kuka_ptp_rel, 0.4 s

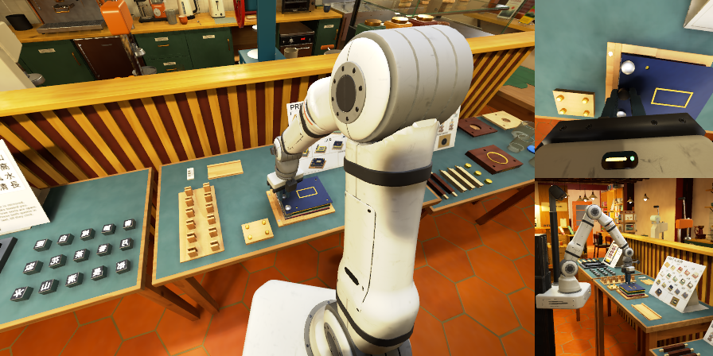R joints -24 21 124 0 35 167, 445 174 64, 0 0 -100, 61 -79 0, 20. Torso joints 466. Base. Head 9 49. Camera 1 162 667, 65 10 -75, 16 -99 0

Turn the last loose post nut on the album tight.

PTP_REL {A1 0.00, A2 0.03, A3 0.00, A4 -0.02, A5 -0.03, A6 -6.43}
GRIP(34.8)
